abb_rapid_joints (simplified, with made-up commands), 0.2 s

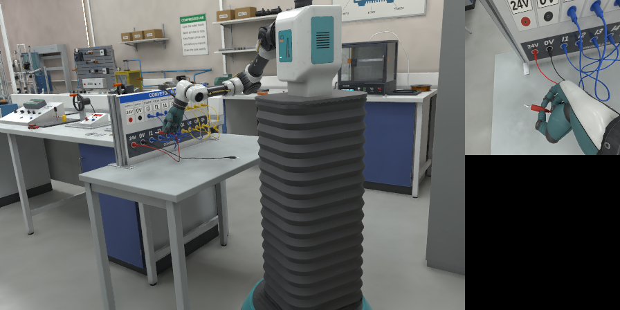R joints -14 56 111 35 -66 126, 426 -453 938, 51 46 -73, 6 -86 -50, 1, tips 17 35 106, 19 56 108, 6 45 62, -10 43 56, -22 42 51. Torso joints 432. Base. Camera 832 1214 1256, -39 -89 -25, -91 41 -6
MoveAbsJ [-14.0,55.7,111.1,35.2,-66.2,125.7], v10, fine, tool0;
g_MoveTo 0.9;
Set_thumb [17.1,34.8,105.9];
Set_index [18.7,56.4,108.0];
Set_middle [6.3,45.1,62.3];
Set_ring [-10.1,43.3,55.6];
Set_little [-21.9,42.4,50.9];
Set_torso [431.8];
Set_base [0.0,0.0,0.0];

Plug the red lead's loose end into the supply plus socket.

MoveAbsJ [-10.5,52.6,110.3,30.4,-72.4,133.8], v100, fine, tool0;
g_MoveTo 0.0;
Set_thumb [17.7,39.9,103.8];
Set_index [19.6,51.1,105.5];
Set_middle [6.4,44.4,63.0];
Set_ring [-10.2,43.0,55.5];
Set_little [-21.3,41.6,51.6];
